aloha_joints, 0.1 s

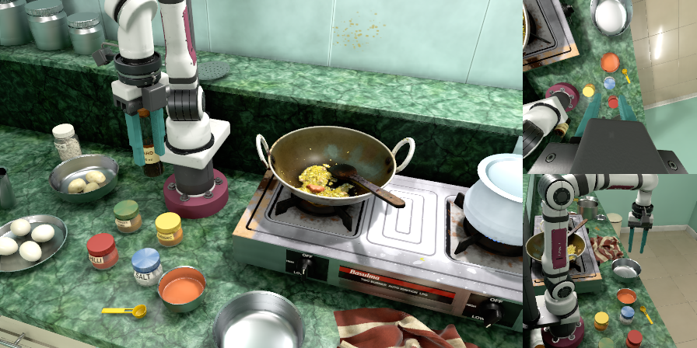R joints 72 -4 100 -33 99 -81, 80 -286 348, -4 -4 -100, -35 -93 5, 32. Camera 467 -828 778, -26 76 -60, 95 32 -1
[1.257, -0.067, 1.747, -0.583, 1.734, -1.420, 0.40]

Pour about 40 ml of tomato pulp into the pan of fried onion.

[1.160, -0.043, 1.876, -0.523, 1.522, -1.053, 0.40]
